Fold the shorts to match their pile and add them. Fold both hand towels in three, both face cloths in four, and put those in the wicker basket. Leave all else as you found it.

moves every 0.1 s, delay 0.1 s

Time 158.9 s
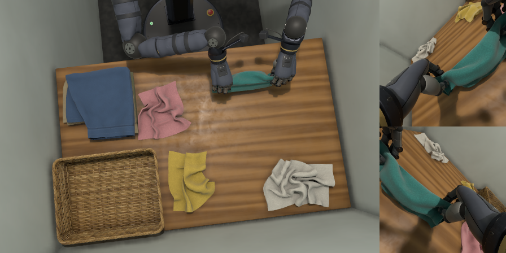C584 R535769319503600491530490405004t516543621i517563625m504562625r487556622l473556609e450752351 L585769326499600491505509599006t521457622i520435627m505439626r488445622l472444609e614756423

R498485496 L502486496
R498488497i503473489 L502488497499500499500
R498492497 L502491498
Rm500486494 L502495499
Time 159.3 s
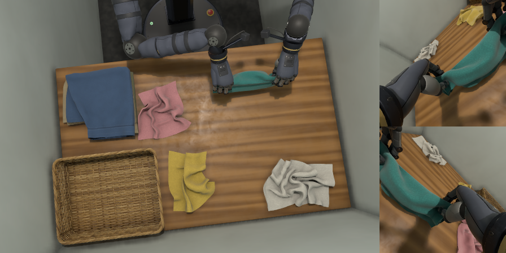C584 R535764318503599490529490405004t517543621i519563626m504562626r487556622l473556609e451749350 L585764324499599490505510599006t521457622i520435627m505439626r488445622l472444609e614754420

R499497499m500485494r501498500
R499498499t503534479
Ri499473488
Rr500498500l500499500
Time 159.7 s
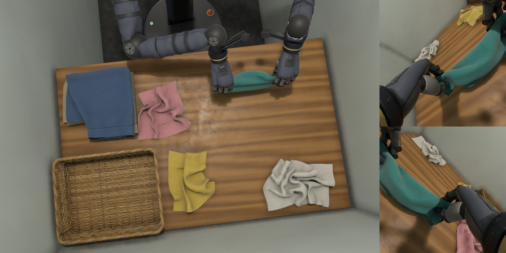C584 R535763317503599490529490405004t518543621i521562626m504561626r488555622l473556609e451749350 L585764324499599490505510599006t521457622i520435627m505439626r488445622l472444609e614754419

Ri499472488m501485493
hold
hold
Rt503535479
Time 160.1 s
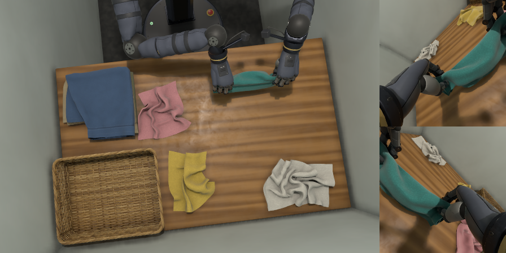C584 R535763317503599490529490405003t518543622i520562626m505560626r487554622l473555609e451749350 L585764324499599490505510599006t521457622i520435627m505439626r488445622l472444609e614754419

hold
hold
R497494497498500499500t503535478l500499500 L500493497499499500500
R496488495i499471487m500485493r500498499 L498488494497499500500
